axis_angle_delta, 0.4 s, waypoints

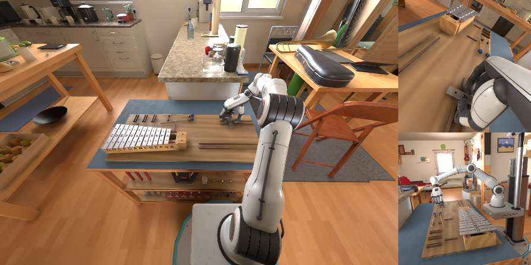R 649 -45 749, -16 2 -99, 5 100 2, 11, tips 24 43 155, 25 90 156, 9 62 105, -14 57 94, -31 55 84. Base. Head 0 48. Camera 21 156 1349, 67 0 -74, 0 -100 0

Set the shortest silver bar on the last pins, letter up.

position: 0.0 0.0 0.0; rotation: -0.15 -0.98 -0.15 0.1; gripper: 0.4; thumb: 0.0 0.5 -0.1; index: 0.0 -0.5 0.0; middle: 0.0 0.0 0.0; ring: 0.0 0.0 0.0; little: 0.0 0.0 0.0
base: 0.0 0.0 0.0
head: 0.1 0.1
